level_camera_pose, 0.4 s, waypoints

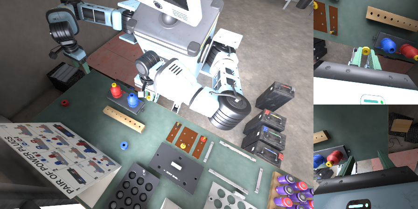R -381 579 587, 0 100 1, -86 0 51, 70. L -18 579 409, 1 100 1, -88 1 48, 22. Base. Camera 754, 3 85 53, 100 -3 0
R405645397500600501414500551070 L495645352501600501412501548022 B500500500

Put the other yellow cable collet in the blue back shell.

L474648365500600501414500551000
